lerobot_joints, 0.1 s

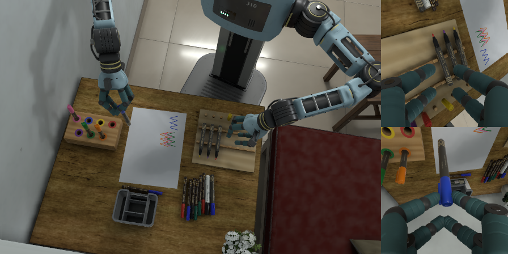R joints 111 50 -100 89 99 -60 -68, 623 -196 239, 50 31 -81, -33 93 15, 10, tips 18 -12 129, 19 14 130, -19 4 127, -19 -5 127. L joints 90 67 -91 114 -81 58 -47, 483 167 118, 23 -47 -85, -8 -88 47, 22, tips 18 19 131, 19 -19 131, -19 -19 131, -19 19 131. Torso joints 578. Base. Camera 957 171 1235, -36 -13 -93, -44 90 4
{"right_j1.pos": 110.8, "right_j2.pos": 50.2, "right_j3.pos": -100.4, "right_j4.pos": 88.8, "right_j5.pos": 98.7, "right_j6.pos": -60.1, "right_j7.pos": -67.8, "right_grip.pos": 9, "right_thumb_x.pos": 17.7, "right_thumb_y.pos": -11.5, "right_thumb_z.pos": 128.7, "right_index_x.pos": 18.6, "right_index_y.pos": 14.5, "right_index_z.pos": 130.1, "right_middle_x.pos": -18.6, "right_middle_y.pos": 3.5, "right_middle_z.pos": 126.8, "right_ring_x.pos": -18.6, "right_ring_y.pos": -5.1, "right_ring_z.pos": 127.2, "left_j1.pos": 89.7, "left_j2.pos": 66.9, "left_j3.pos": -91.3, "left_j4.pos": 114.4, "left_j5.pos": -80.6, "left_j6.pos": 58.3, "left_j7.pos": -46.7, "left_grip.pos": 20, "left_thumb_x.pos": 18.0, "left_thumb_y.pos": 19.0, "left_thumb_z.pos": 130.6, "left_index_x.pos": 18.6, "left_index_y.pos": -19.3, "left_index_z.pos": 130.7, "left_middle_x.pos": -18.6, "left_middle_y.pos": -19.3, "left_middle_z.pos": 130.9, "left_ring_x.pos": -18.6, "left_ring_y.pos": 19.3, "left_ring_z.pos": 131.0, "t1.pos": 577.6, "forward.pos": 0.0, "left.pos": 0.0, "turn_left.pos": 0.0}

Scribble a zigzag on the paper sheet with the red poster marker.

{"right_j1.pos": 112.3, "right_j2.pos": 53.4, "right_j3.pos": -103.0, "right_j4.pos": 85.8, "right_j5.pos": 93.4, "right_j6.pos": -60.5, "right_j7.pos": -68.4, "right_grip.pos": 0, "right_thumb_x.pos": 18.2, "right_thumb_y.pos": 25.0, "right_thumb_z.pos": 100.0, "right_index_x.pos": 18.6, "right_index_y.pos": -36.0, "right_index_z.pos": 76.9, "right_middle_x.pos": -18.6, "right_middle_y.pos": -36.7, "right_middle_z.pos": 81.3, "right_ring_x.pos": -18.6, "right_ring_y.pos": 35.8, "right_ring_z.pos": 81.7, "left_j1.pos": 90.5, "left_j2.pos": 61.2, "left_j3.pos": -92.7, "left_j4.pos": 110.5, "left_j5.pos": -81.9, "left_j6.pos": 61.9, "left_j7.pos": -36.0, "left_grip.pos": 20, "left_thumb_x.pos": 18.0, "left_thumb_y.pos": 19.2, "left_thumb_z.pos": 130.6, "left_index_x.pos": 18.6, "left_index_y.pos": -19.4, "left_index_z.pos": 130.6, "left_middle_x.pos": -18.6, "left_middle_y.pos": -19.4, "left_middle_z.pos": 130.8, "left_ring_x.pos": -18.6, "left_ring_y.pos": 19.4, "left_ring_z.pos": 130.9, "t1.pos": 576.7, "forward.pos": 0.0, "left.pos": 0.0, "turn_left.pos": 0.0}
